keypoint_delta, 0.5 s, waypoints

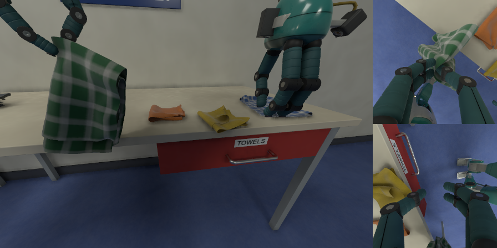R 151 66 221, -1 100 0, -4 0 -100, 32, tips 0 -25 145, 12 24 146, -12 24 146. L -198 -28 221, -1 100 0, 75 0 66, 0, tips 0 10 147, 12 -6 147, -12 -6 148. Base. Head 0 26. Camera 976, 0 44 90, 100 0 0

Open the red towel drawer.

R499500500499500505499500496t500500500i500500500m500500500 L499500500t500484493i500510496m500511495 B506428532
